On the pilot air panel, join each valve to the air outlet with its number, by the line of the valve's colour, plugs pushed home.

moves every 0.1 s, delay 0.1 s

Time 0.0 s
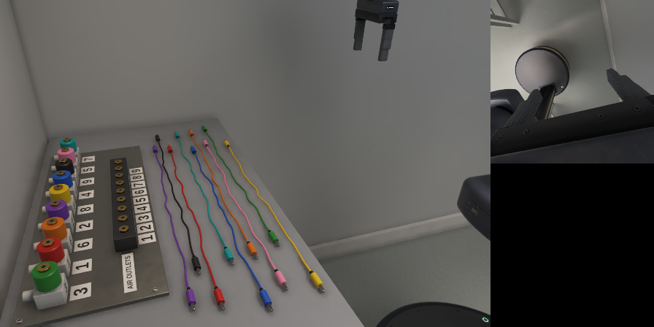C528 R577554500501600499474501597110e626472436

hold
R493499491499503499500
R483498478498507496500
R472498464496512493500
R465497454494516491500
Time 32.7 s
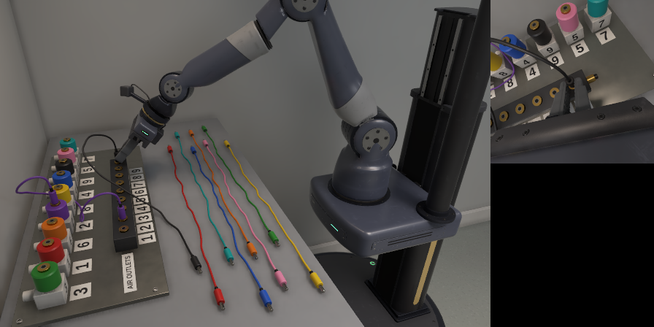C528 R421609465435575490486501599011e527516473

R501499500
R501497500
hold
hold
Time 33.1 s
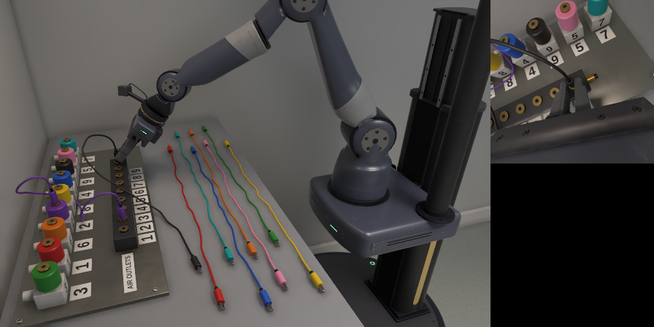C528 R421609465437577490486501599011e527516473

R501497500500500500510
hold
hold
hold
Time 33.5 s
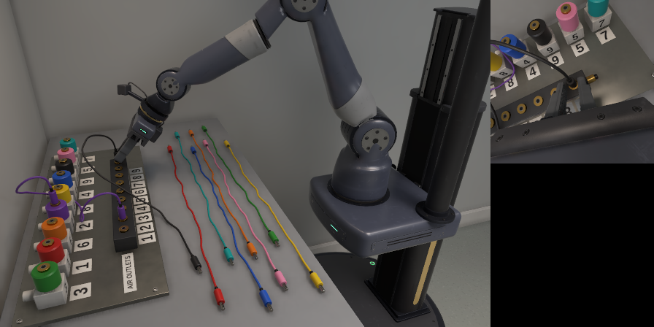C528 R421609465437577490486501599021e527516473

R507493502499501499500
R517481503498502497500
R526469504497503496500
R533460505496505494500
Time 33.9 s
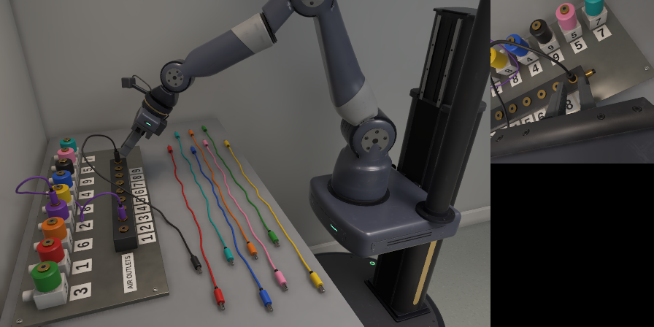C528 R425603465439579490488503599021e532514474

R538455504495506492500
R540454502495506491500
R537461493493508488500
R533470478490512483500
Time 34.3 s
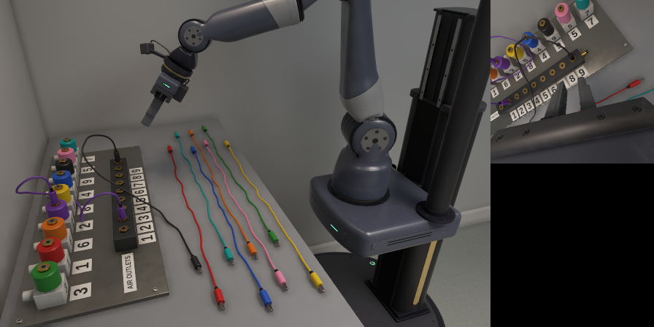C528 R440586467446584489496510599021e550506475

R528483466489514480500
R522496458488515478500
R517506456487515478500
R515512457487514479500
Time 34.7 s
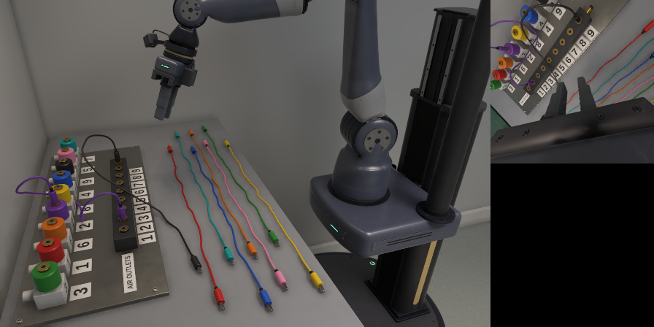C528 R453578451472594483525524594021e553506473

R515515457487514479500
R515517457487515478500
R515517459487515479500
R515518460487515479500
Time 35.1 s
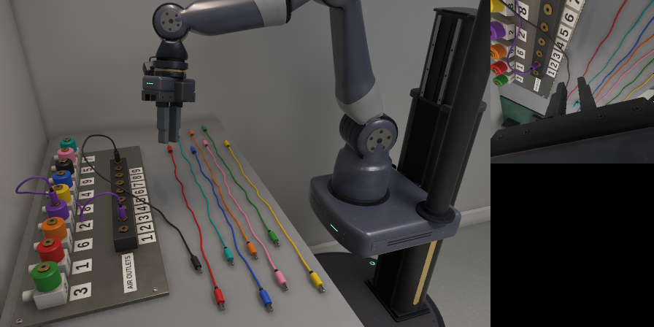C528 R459584435495595470550528582021e543509469

R514519460487515479500
R513520460487514479500
R514520460487514479500
R514521461488515480500
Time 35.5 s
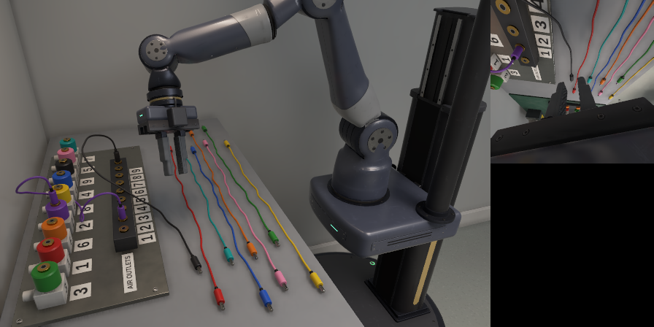C528 R466594415518584449578520560021e533514465

R514525461489514481500
R514529463489512483500
R512529469491510487500
R509525477494507491500
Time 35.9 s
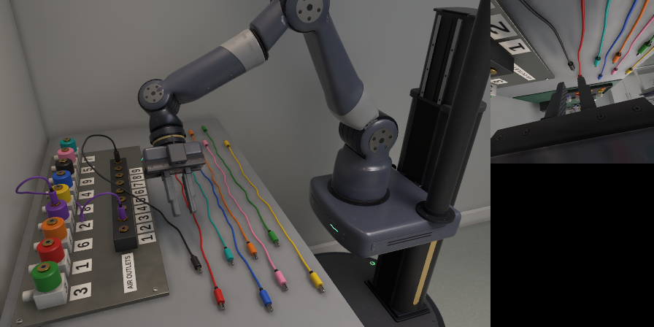C528 R471604399527570434590505543021e525519460

R506517486497504495500
R502508495
hold
hold
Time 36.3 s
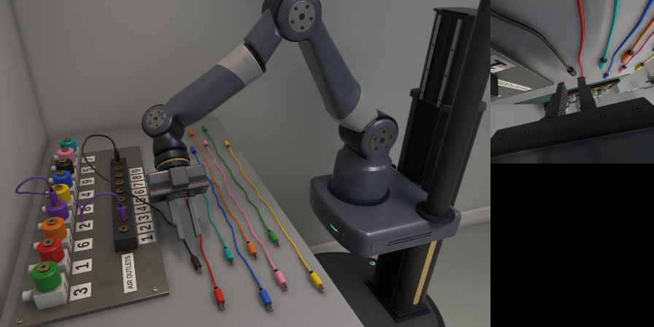C528 R474612392528564429593499536021e521523456

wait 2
R504505493500497500500
R507512486500495500500
R508514484500494500500
R507512487500496501500
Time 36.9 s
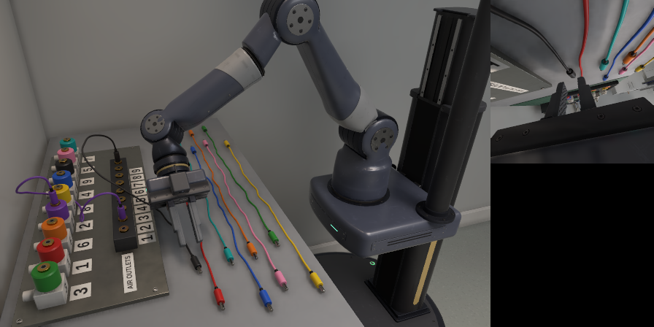C528 R475613390530564429592499539021e519525454

R506510489500498500500
R504506493499499500479
R502502497
hold
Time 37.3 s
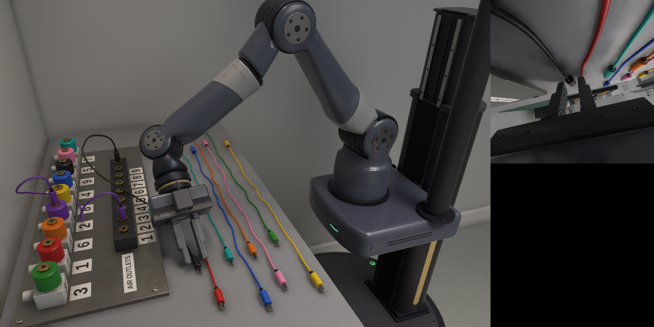C528 R477619384534564431590499544018e517527451

hold
R500498501501500501500
R498485501504499503500
R493470500507498506500
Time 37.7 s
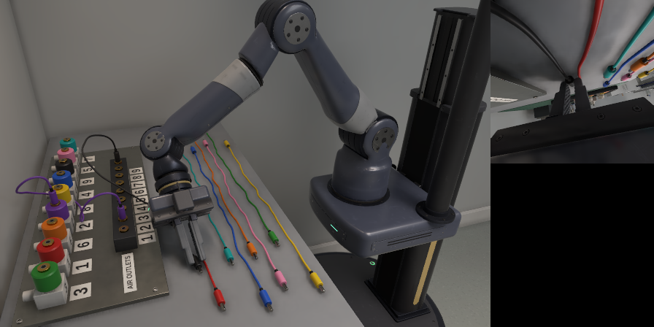C528 R477619384534564431590500544011e518527450

R481462502513495512500
R469461504517493516500
R462462504520493518500
R459465504521493518500
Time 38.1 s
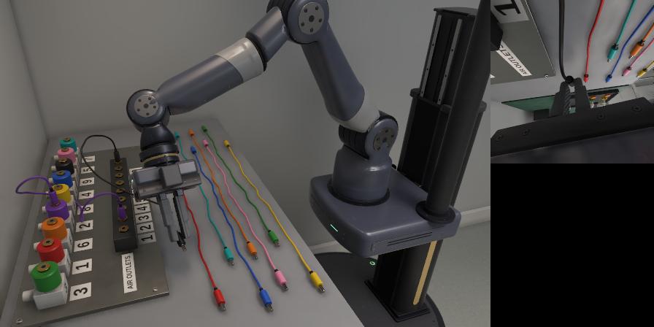C528 R471606384528578443587505549011e523523450

R458465504521492519500
R458466505520492519500
R457468509521492519500
R456472515521492518500
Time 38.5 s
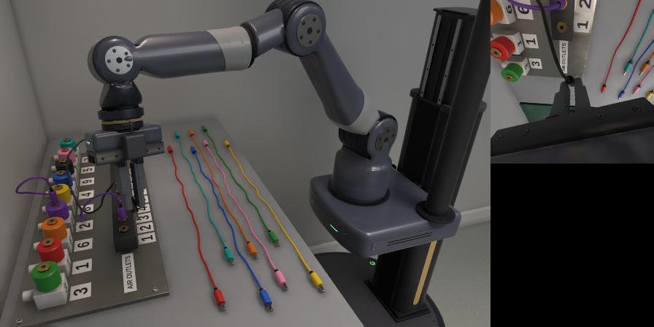C528 R453590386508596473578511562011e520528443

R454476526520493518500
R456483535518493517500
R459491545516494515500
R463500552514495512500
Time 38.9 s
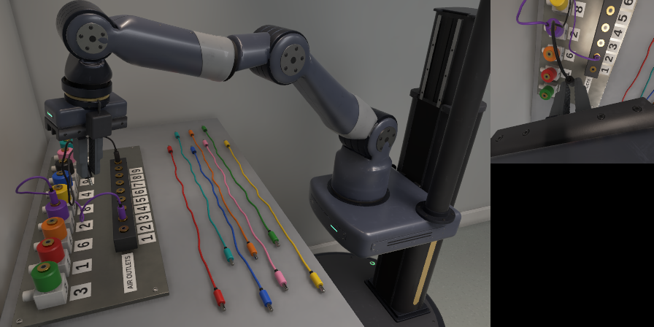C528 R430578396479598506566510574011e513539437

R466505556511495510500
R468508557510496508500
R471509555509497508500
R471510555509497508500
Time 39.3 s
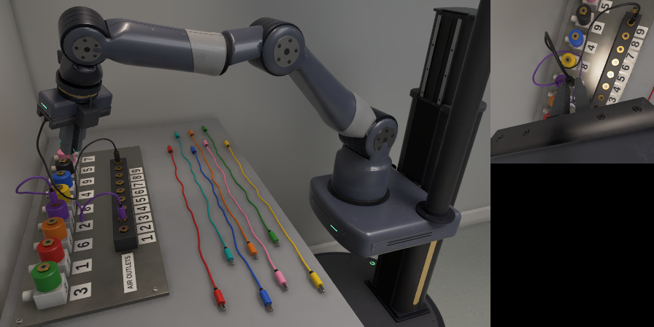C528 R415580419464591521560506580011e511536444

R470509557509496508500
R471510553508496508500
R474516544507497507500
R479523530506498505500
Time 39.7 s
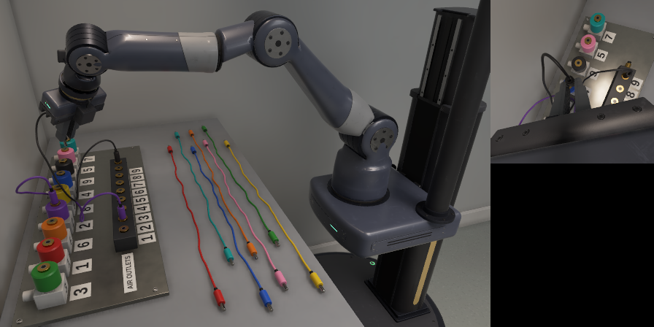C528 R401584443452582530555502583011e510534453

R485527515505498504500
R492523504
R498513500
R500504500500500501500
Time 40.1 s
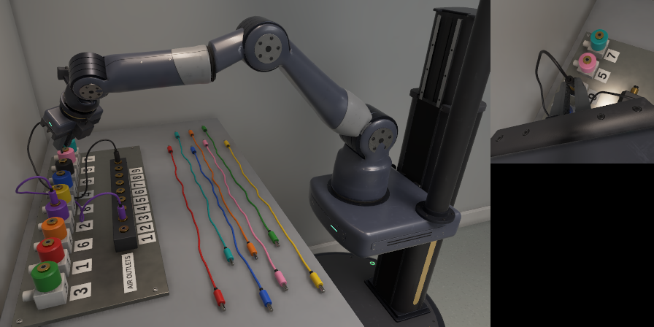C528 R394595451446577534553499585011e506538455

hold
hold
R501502500
R502504499
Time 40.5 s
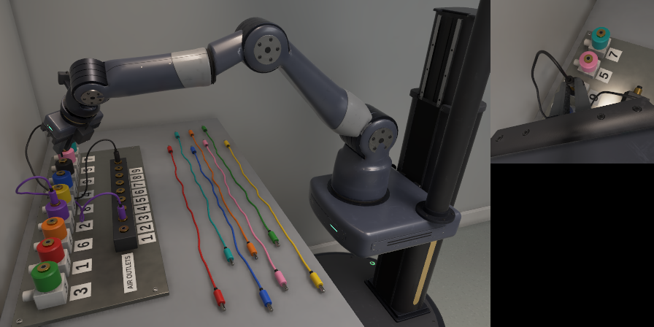C528 R394596451446577534553500585011e506538455

R502506499
R501506500
R501509501
R501513501
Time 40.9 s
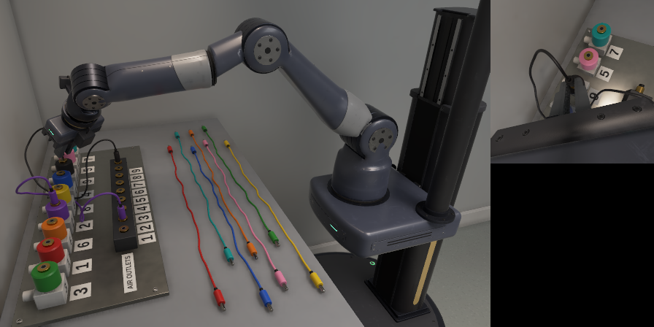C528 R394598451446577534553499585011e506538454

R501517500
R501516500
R501515500499500498500
R501512500
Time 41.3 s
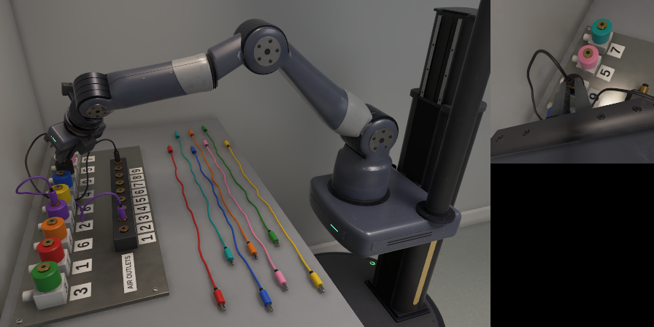C528 R394601451444575535553500585011e505539454

R501505500
R501499500
R501497500
hold
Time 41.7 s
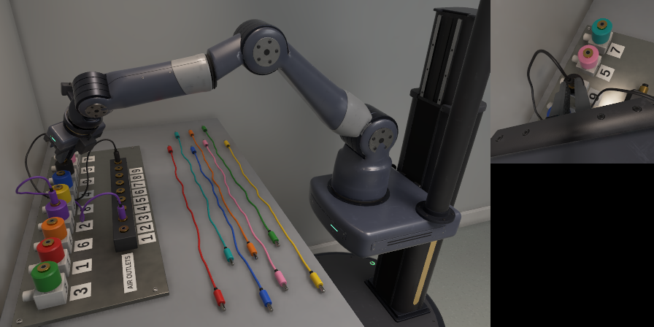C528 R394601451445576534553499585011e505539454

hold
R501497500500500500510
hold
hold
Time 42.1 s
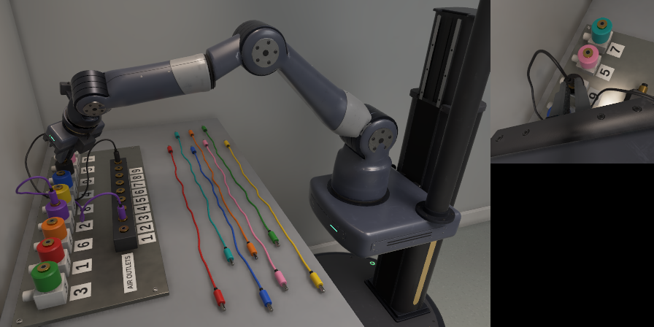C528 R394601451446577534553499585011e505539454

hold
R506492497498500499500
R515480492496501498500
R524466486494502496500
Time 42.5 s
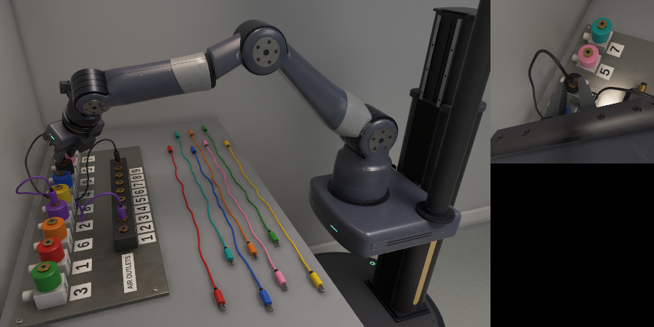C528 R395600450447578533553500585021e506538454

R531457481493503494500
R537456476491504492500
R542462472488506491500
R546473467485507489500
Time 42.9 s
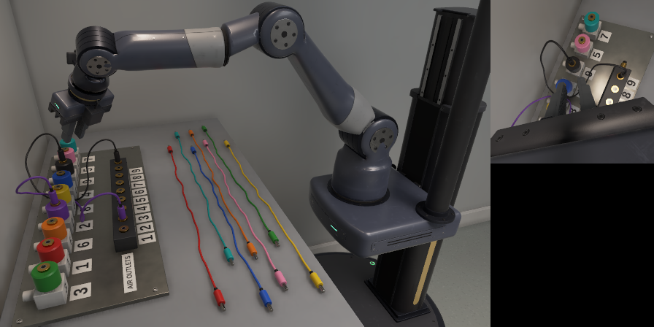C528 R405585443453584528556503583021e514529454

R551485461483508486500
R554495458481508484500
R554500458480508484500
R554502457479509484500
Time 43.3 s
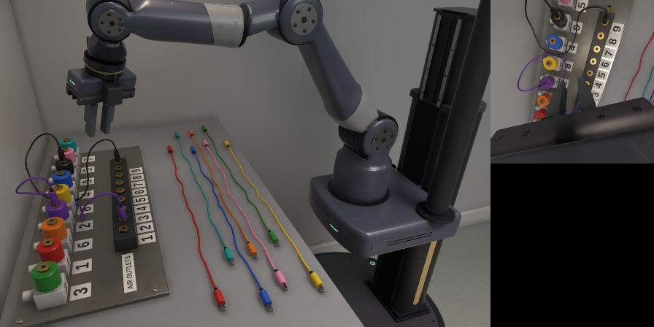C528 R429575425474596509567511573021e522523453

R553504457479509484500
R552507458479509483500
R552511459479509483500
R551519460479509483500
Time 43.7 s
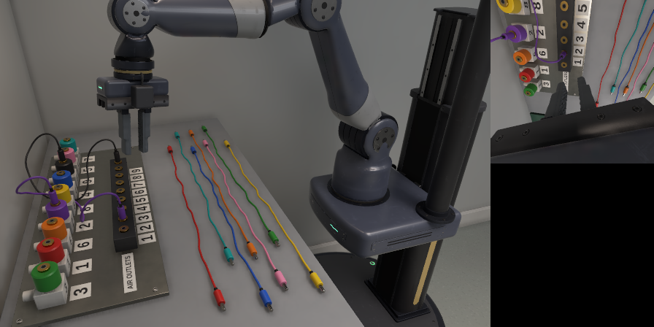C528 R452577407497598480579514559021e530517454

R548527462478509483500
R544534464478509483500
R539539468480509484500
R534543470482508485500
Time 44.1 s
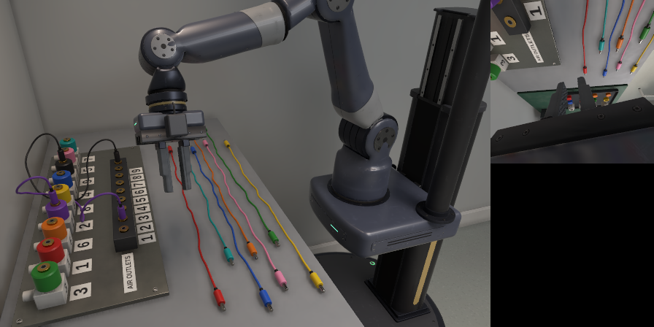C528 R473588390515585450589510544021e536514456

R526543471485507488500
R518539474488505491500
R512532479492504494500
R507520487495502496500
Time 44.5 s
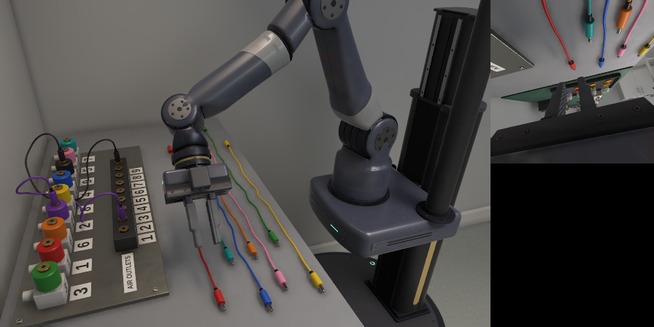C528 R484606377524568430594501533021e531517451

R503509495498501498500
hold
hold
hold
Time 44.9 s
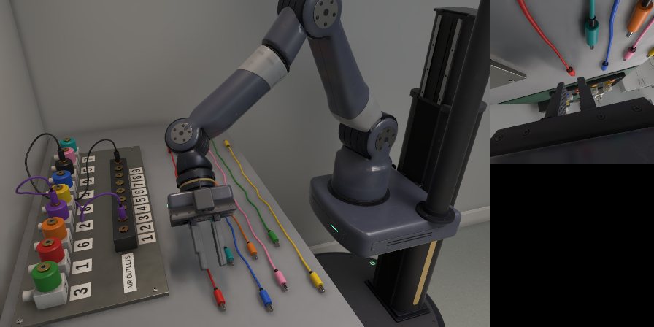C528 R486611373524564427595499531021e528520448

hold
R503505493500498500500
R505512485500497500500
R506514482500497500500
R505512485500497501500
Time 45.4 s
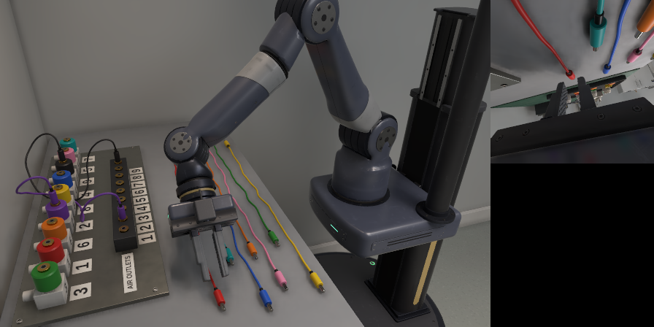C528 R488615369527564428594499534021e527522446

R505509489
R504507493499500500479
R502502497499500500500
R501500500
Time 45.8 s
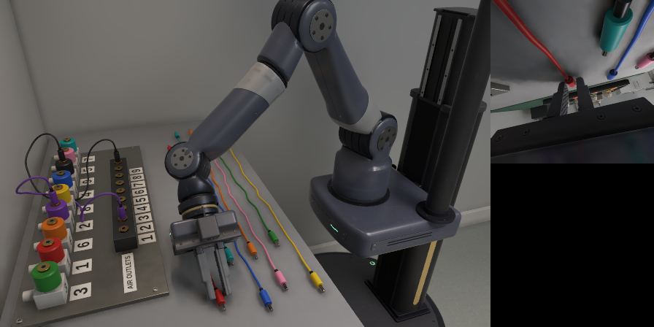C528 R489619364528564428593500536012e525525442

hold
R500497501
R499484502502497504500
R498470504503493509500
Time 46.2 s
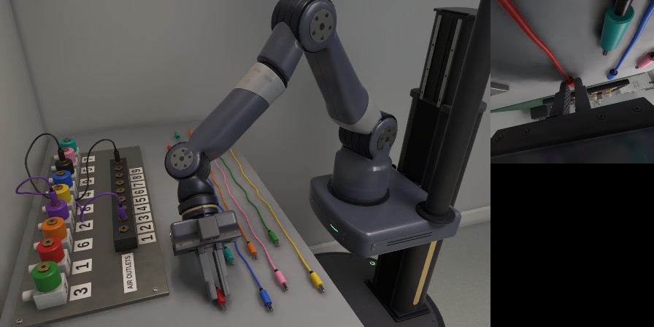C528 R489619364528564428593500536011e525525442

R494461508505488515500
R488460513507485519500
R485460516508483521500
R485464517509483521500
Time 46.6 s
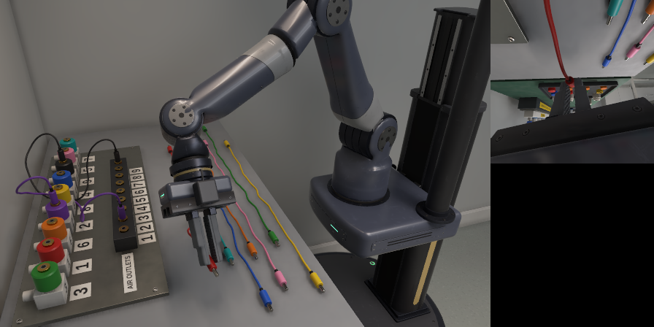C528 R485602368523576440582518555011e532519446

R484465517509483521500
R483465518508483522500
R482468518508483522500
R482472518508483521500
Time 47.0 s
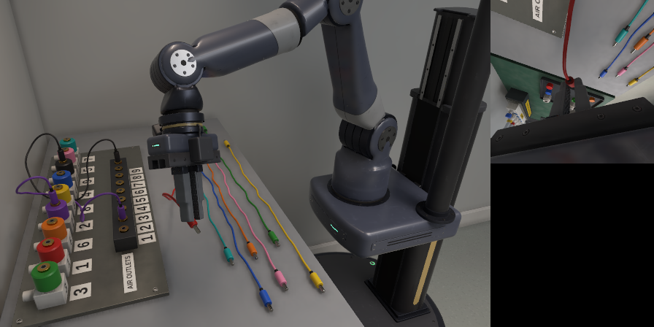C528 R477586376509589455556533576011e538515449

R481478517508483521500
R480482518508483522500
R479488518508483521500
R477492519509483522500
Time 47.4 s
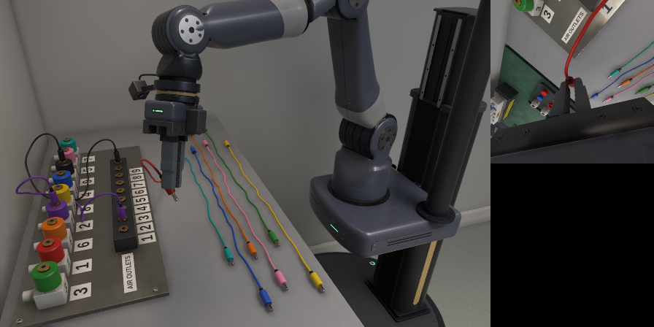C528 R469578383490593466522536591011e542512452

R476498518508483522500
R475503518508483521500
R473508519508483521500
R472511519508484522500
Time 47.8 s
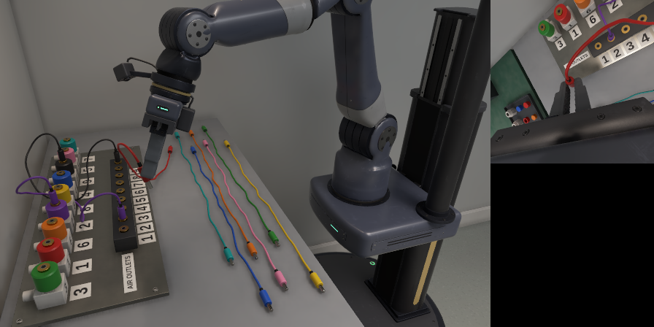C528 R457578391468590472486525596011e545511454

R472515519508483522500
R475518517507484520500
R481525513506488516500
R489529508504493510500
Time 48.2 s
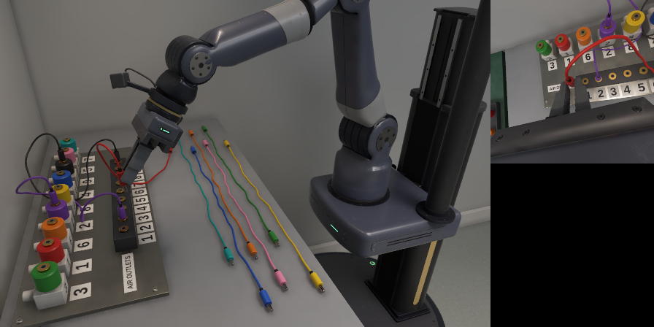C528 R447584397450582471460508591011e544510456

R494530504502497505500
R497528501500499502500
R499527500500499501500
R499524500500499501500
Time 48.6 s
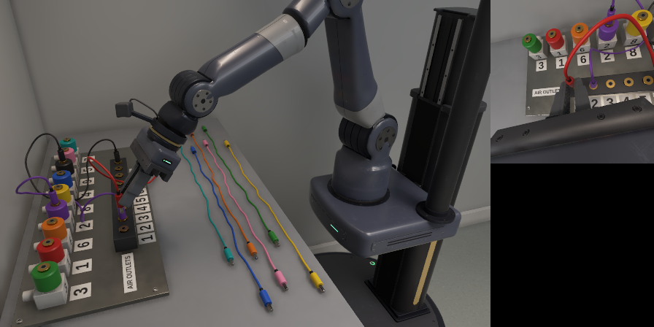C528 R443599399444577470453501588011e540512455

R500513500
R501504501
hold
hold
R500501501
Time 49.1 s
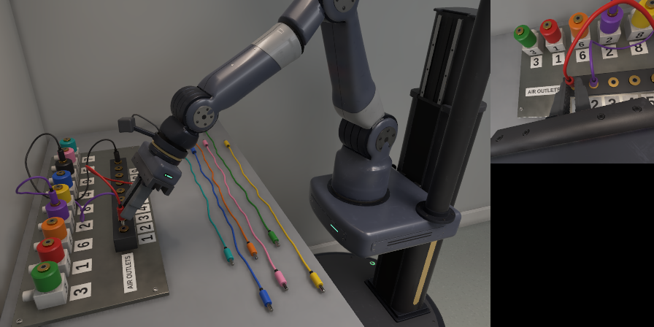C528 R443604399444577470453500588011e537514453

R501504501499500500500
R501506501
R501506501
R500509501
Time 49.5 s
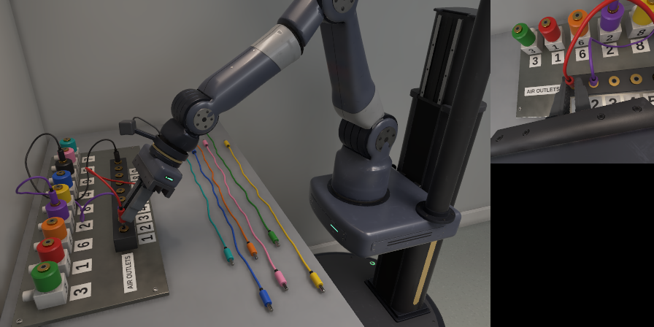C528 R443606399444577469453501588011e537514453

R501512501
R502516501
R502516501
R501515501
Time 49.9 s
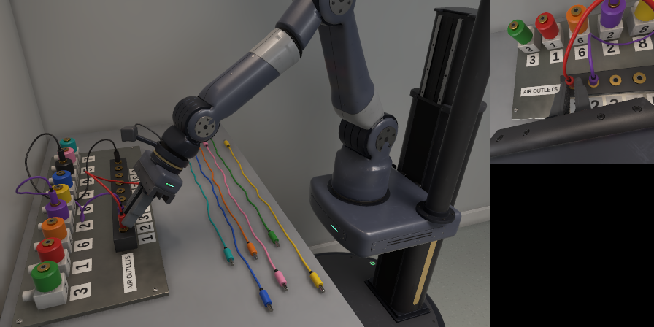C528 R443609399443576469453501588011e535515452

R502511501
R502505501
R502498501
R502497501
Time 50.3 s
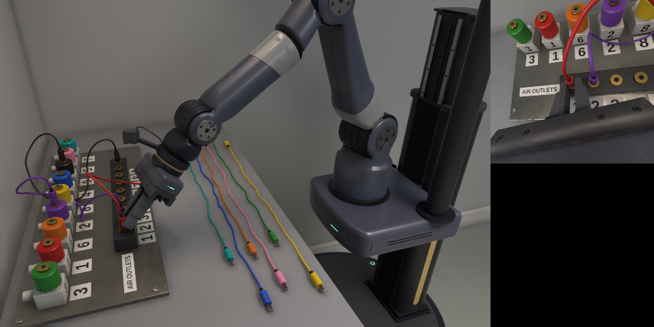C528 R443609399442575468453501588011e535515452

hold
hold
R502497501500500500510
hold
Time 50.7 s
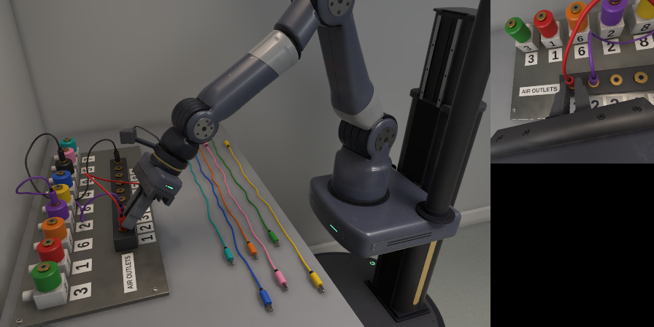C528 R442609399444577469453501588011e535515452

hold
hold
R505492503501499499500
R514480509503497498500
